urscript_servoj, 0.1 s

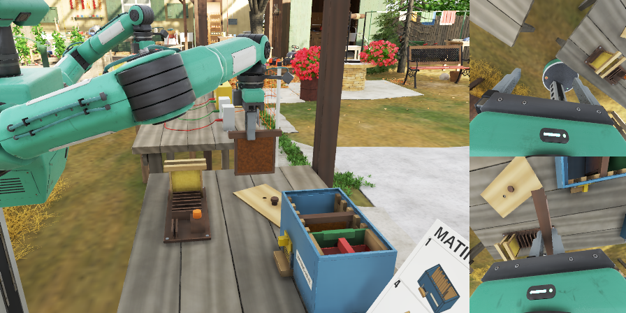R joints 111 28 -98 84 -72 93 60, 638 -126 299, 0 1 -100, -8 -100 -1, 17. L joints 164 81 -129 116 115 -116 57, 381 461 381, 0 0 -100, 34 -94 0, 110. Torso joints 611. Base. Camera 410 -1004 576, 20 92 -35, 98 -21 -1
servoj([1.9385, 0.4906, -1.7149, 1.4680, -1.2486, 1.6299, 1.0464]) # right
rq_move(215) # right
servoj([2.8611, 1.4179, -2.2544, 2.0231, 2.0046, -2.0234, 0.9945]) # left
rq_move(0) # left
set_torso([0.611])
set_base([0.000, 0.000, 0.0000])

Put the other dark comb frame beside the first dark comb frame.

servoj([1.9240, 0.5131, -1.7222, 1.3554, -1.2769, 1.6541, 0.9147]) # right
rq_move(255) # right
set_base([0.000, 0.000, -0.0002])
